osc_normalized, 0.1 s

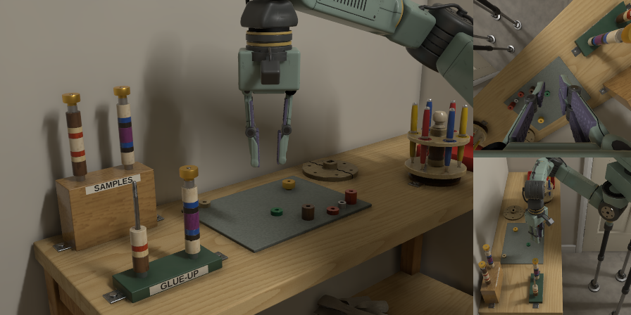R 619 13 144, 1 1 -100, 91 42 1, 25. Camera 314 702 374, 44 -85 -30, -89 -45 -2

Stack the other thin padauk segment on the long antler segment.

[-0.058, -0.119, -0.060, 0.000, 0.000, 0.000, 0.58]
